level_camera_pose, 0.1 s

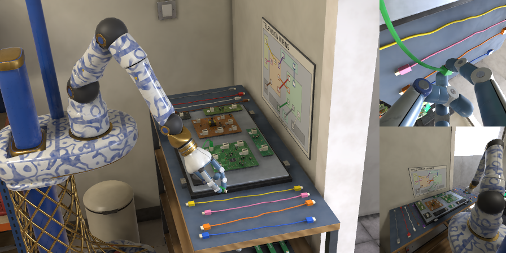R 27 983 1351, 54 80 -26, 70 -60 -39, 17, tips 0 28 100, 16 4 149, -5 1 145. Base. Camera 1053, -3 49 87, 100 6 0
R507746588554580474570440461017t500500500i500500500m500500500 B500500500

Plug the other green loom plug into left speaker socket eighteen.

R509751588561576477570435471002i483495493m516501491
